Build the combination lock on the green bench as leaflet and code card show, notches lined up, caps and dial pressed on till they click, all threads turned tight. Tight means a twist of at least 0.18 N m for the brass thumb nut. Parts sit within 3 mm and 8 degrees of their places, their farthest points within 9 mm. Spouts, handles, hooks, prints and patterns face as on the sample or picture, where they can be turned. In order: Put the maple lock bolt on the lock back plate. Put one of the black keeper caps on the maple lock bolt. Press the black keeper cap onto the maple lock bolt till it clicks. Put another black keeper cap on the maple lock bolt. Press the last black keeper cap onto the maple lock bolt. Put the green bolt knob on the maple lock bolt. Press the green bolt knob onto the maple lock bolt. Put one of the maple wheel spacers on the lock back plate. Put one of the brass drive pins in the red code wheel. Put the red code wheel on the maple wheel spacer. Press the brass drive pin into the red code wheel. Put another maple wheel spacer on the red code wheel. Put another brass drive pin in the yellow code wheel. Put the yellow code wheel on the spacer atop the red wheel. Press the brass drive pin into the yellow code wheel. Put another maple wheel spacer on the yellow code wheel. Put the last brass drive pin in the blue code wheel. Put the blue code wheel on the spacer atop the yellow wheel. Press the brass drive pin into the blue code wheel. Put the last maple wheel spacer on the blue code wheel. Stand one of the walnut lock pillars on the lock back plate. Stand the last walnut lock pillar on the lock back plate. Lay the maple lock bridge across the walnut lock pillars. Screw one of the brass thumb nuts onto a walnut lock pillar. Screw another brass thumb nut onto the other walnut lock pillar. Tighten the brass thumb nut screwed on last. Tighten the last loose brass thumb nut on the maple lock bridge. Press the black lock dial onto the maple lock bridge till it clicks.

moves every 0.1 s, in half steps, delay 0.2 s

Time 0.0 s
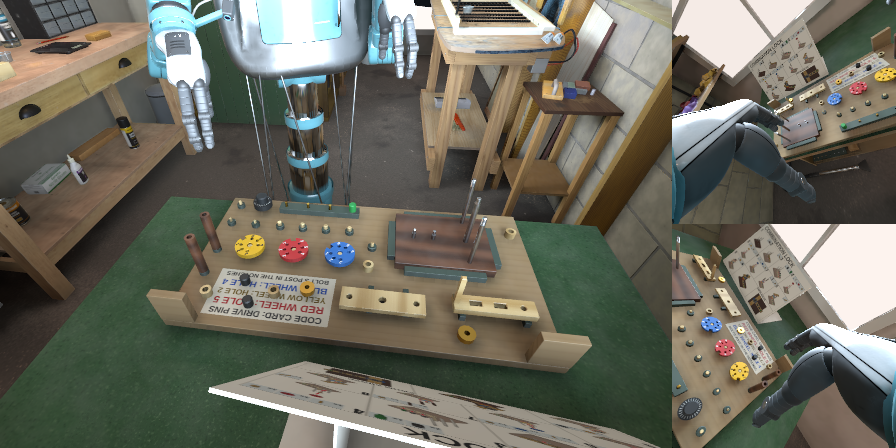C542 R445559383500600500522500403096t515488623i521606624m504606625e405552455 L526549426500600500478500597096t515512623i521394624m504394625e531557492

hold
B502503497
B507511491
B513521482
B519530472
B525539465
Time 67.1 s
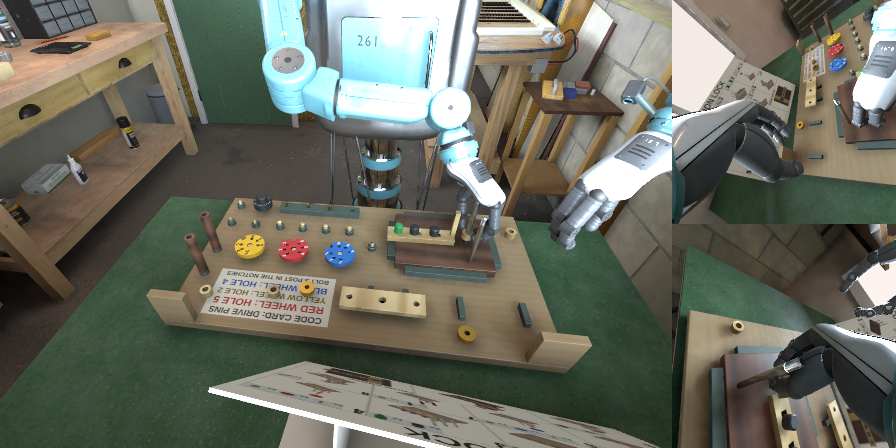C542 R561608369494600495559500419016t514531624i523558624m506566626e479550408 L580578334500600500590500544042t515482625i524425626m506425625e640512401

R500492500
R500478500i500501500
R500460500m500499500
R498444500
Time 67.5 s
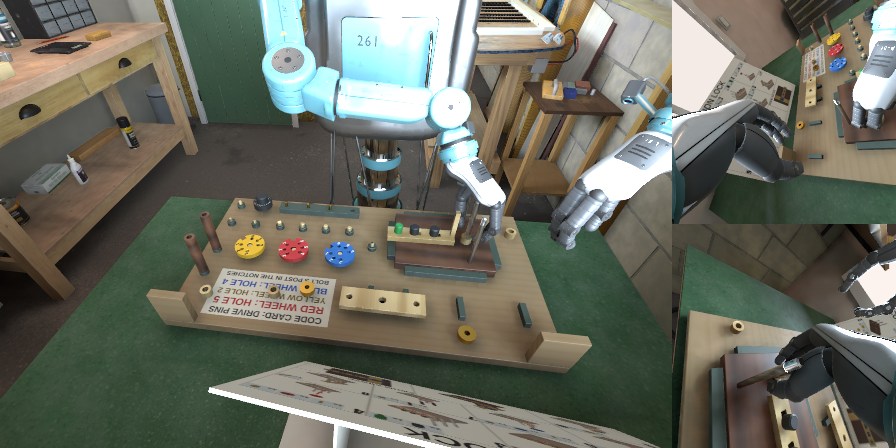C542 R561607369494600495559500419027t515526624i524567625m506569626e479550408 L580578334500600500590500544042t515482625i524425626m506425625e640512401

R498432500
R496426501500502500500
R494432501
R494446501
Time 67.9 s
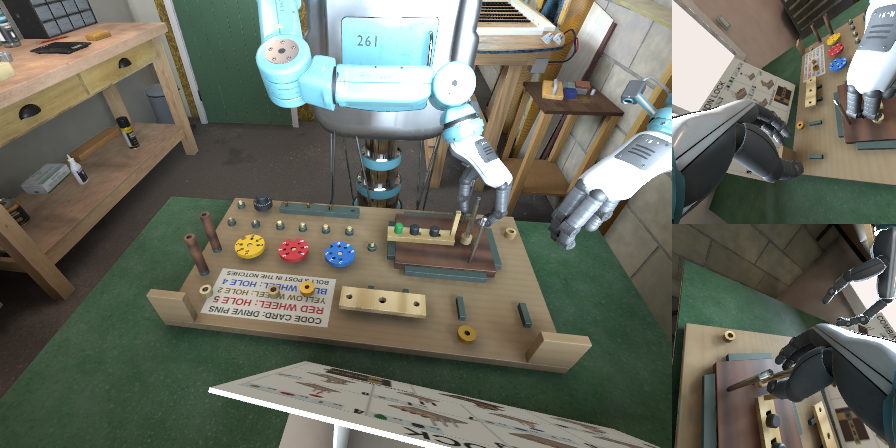C542 R561598369494600495559499419027t515526624i524568625m506568625e477546406 L580578334500600500590500544042t515482625i524425626m506425625e640512401

R496464501
hold
hold
hold
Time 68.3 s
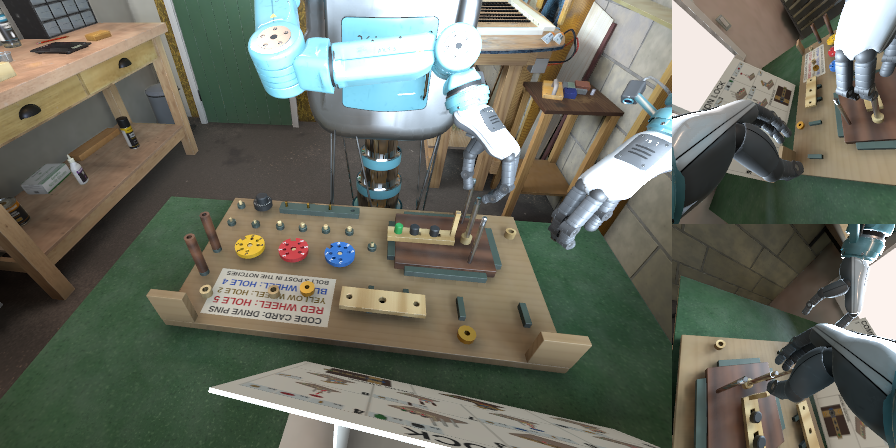C542 R560584369494600495558499419027t515526624i524568625m506568625e476541403 L580578334500600500590500544042t515482625i524425626m506425625e640512401

Rt500499500i500502500
Rt500491501i499511502m499492494
Rt500478502i497525502m499481478
Rt500468500i495530500m499479462
Rt500470497i495527496m499487460
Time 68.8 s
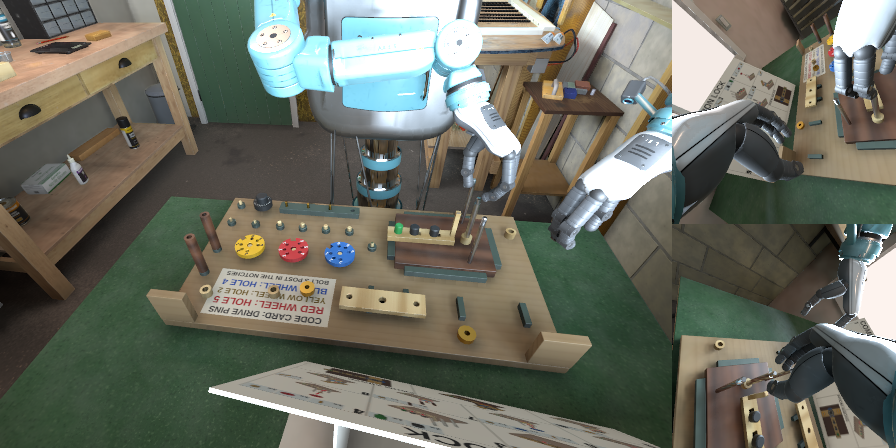C542 R560584369494600495558499419029t515524625i523571626m506566624e476541403 L580578334500600500590500544042t515482625i524425626m506425625e640512401

Rm501494472
Rm501498487
Ri497504498m501498494
hold
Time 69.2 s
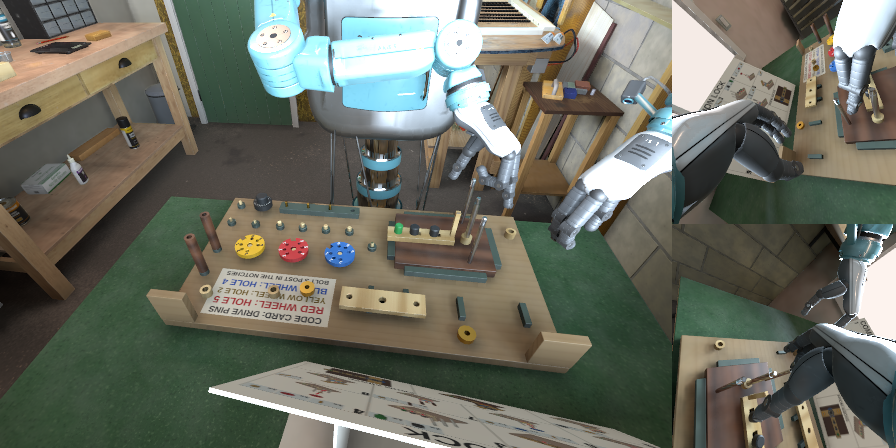C542 R560584369494600495558499419068t515491624i518602625m505545580e476541403 L580578334500600500590500544042t515482625i524425626m506425625e640512401

hold
hold
hold
R487502507498504500500t500509502i500497501 L500498500500504500500
R472508512496508501500t500515502i500492501 L500494500500510500500
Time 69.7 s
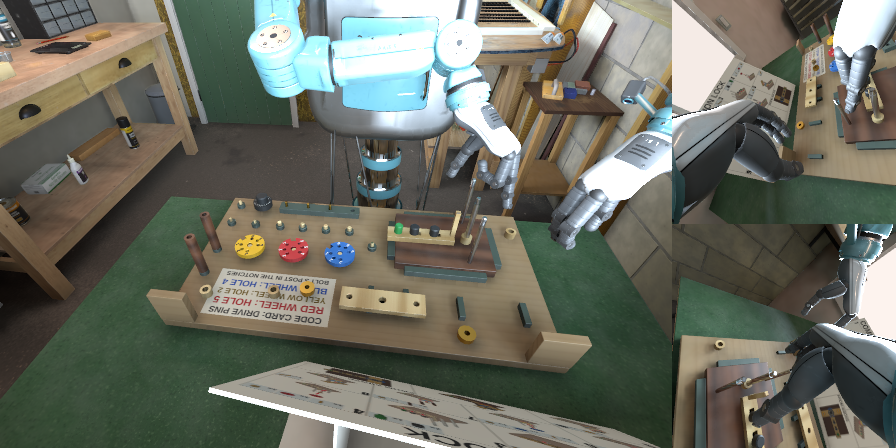C542 R560584369494600495558499419070t515488623i515601625m506543574e476541403 L580578334500600500590500544042t515482625i524425626m506425625e640512401

R454516517496512503500t500516499i500489500 L500494500500516500500
R443520522497514505500t500512495i500491498e458512504 L500496500500520500500
R430526526495518505500t500510488i500492492e448514506 L500498500500524500500
R419532532493522507500t501511484i500490484e443520511 L498498500500528500500
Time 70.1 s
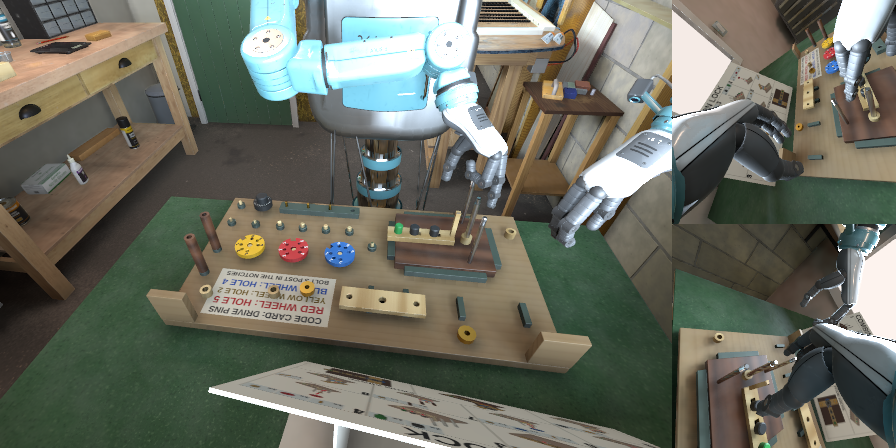C542 R556585371493600493555498416056t515498625i515595626m506543574e472543404 L580577334500600500592500540042t515482625i524425626m506425625e639513401

R411538536493522507500t501510487i501490484e442526518 L498500500500530500500
R411538534495522507500t501512492i501491489e445526521 L500500500500528500500
R411538534496524509500t501510497i501490496e445524523 L500502500500524500500
R411538534496524509500t501511499i501490499e448522525 L500504498500520500500
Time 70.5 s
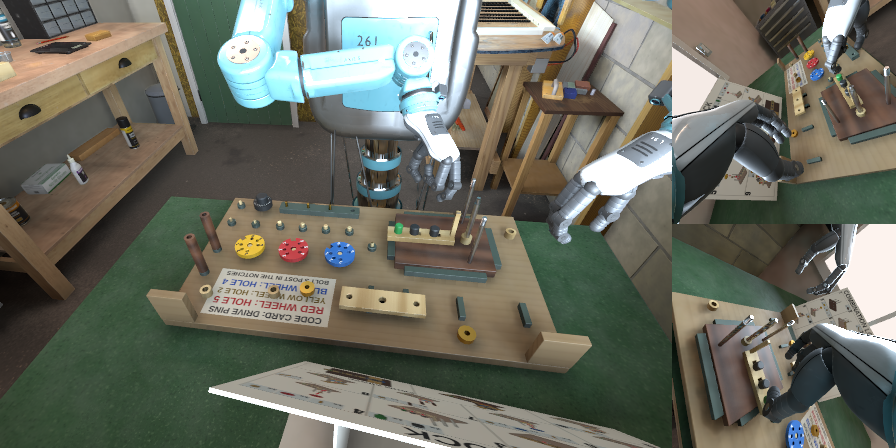C542 R540591377488599490543496410034t516513611i516581615m506543574e460547406 L580577334500600500598500522042t515482625i524425626m506425625e636514398

R409540536496524509500t501508500i501488500e447522529 L500506500500514500500
R409540534496522509500i501495500e449520531 L500506500500508500500
R413538534496522509500t501503500i501495500e451518532 L500502500500504500500
R417538533496522509500t499499500i500498500e454518534
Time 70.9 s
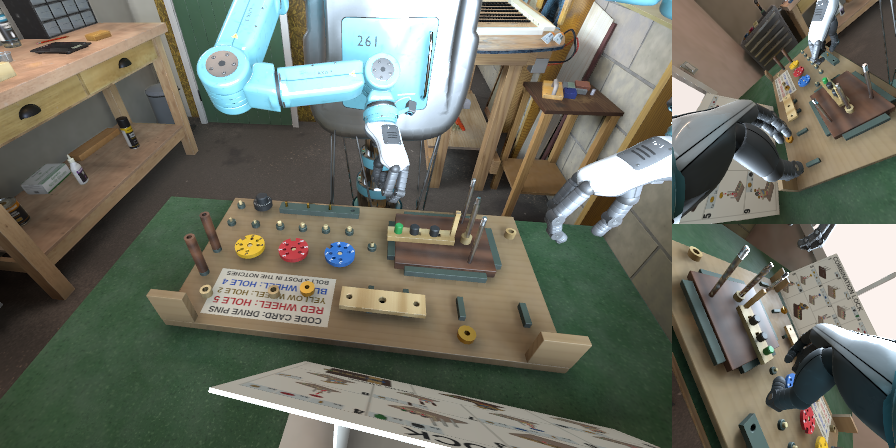C542 R518600385480597489525494403013t517527606i517567608m506543574e448552412 L580578334500600500600500505042t515482625i524425626m506425625e633516396

R426534529498520509500t499500498i501492497m500501498e461514530
R438532525497516507500t500500499i500499500m500501500e467512527
R453524518497512507500t501502499i501497499
R466520513499508504500t501508498i501494498m500500498
